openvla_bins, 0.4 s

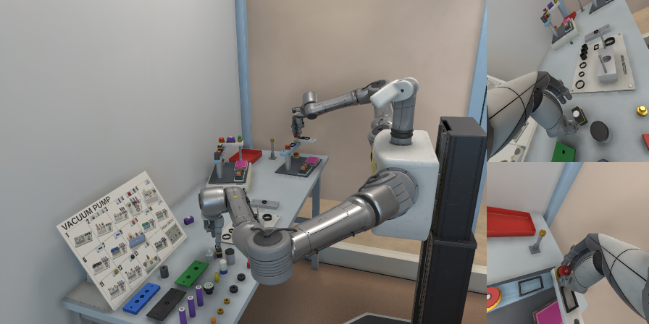R 295 -154 2103, 2 93 37, -27 -35 90, 17, tips 16 34 134, 26 68 135, 7 68 136, -11 44 68. L -90 266 1346, 6 93 36, 20 34 -92, 48, tips 13 -19 134, 26 -84 135, 7 -83 135, -11 -43 72. Base. Camera 1583, -5 -93 -36

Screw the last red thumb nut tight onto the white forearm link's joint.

128 128 128 130 195 153 0 128 129 128 128 128 128 128 127 128 128 128 125 128 128 128 128 128 128 119 128 128 128 128 128 128 128 128 128 128 128 128 128 128 128
